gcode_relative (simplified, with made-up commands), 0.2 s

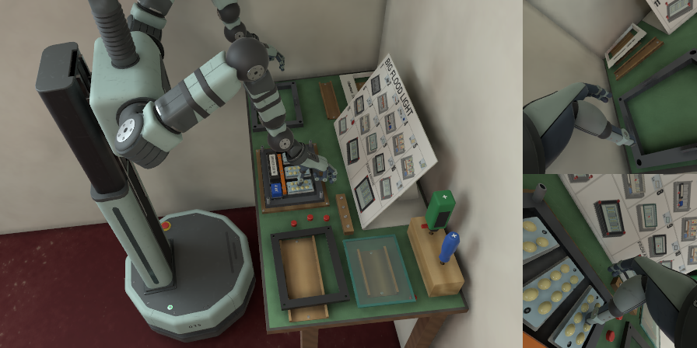R 486 -168 823, -3 -16 -99, 100 -8 -2, 80, tips 10 -9 103, 20 84 106, 5 84 105, -8 34 56. L 443 282 891, 1 -1 -100, -98 -18 0, 76, tips 13 5 105, 20 -83 105, 5 -83 106, -8 -34 55. Base. Camera 258 -968 1869, 6 64 -77, 98 -18 -8

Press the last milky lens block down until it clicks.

T1 G91 G1 X0.4 Y-0.3 Z-2.9 A0.0 B0.0 C0.0 S65.1
T1 M100 (thumb) 1.2 1.3 0.9
T2 G91 G1 X0.0 Y0.0 Z0.0 A0.0 B0.0 C0.0 S75.6
